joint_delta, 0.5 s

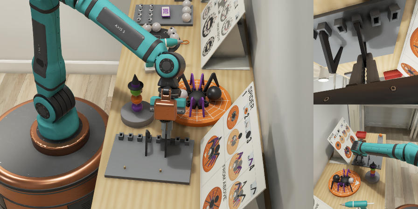R joints 26 2 110 -36 57 80, 602 -383 882, 2 -56 -83, 100 3 0, 5. Camera 798 -1572 2042, -14 75 -65, 99 16 -3

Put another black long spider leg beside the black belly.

R482480470526519426495
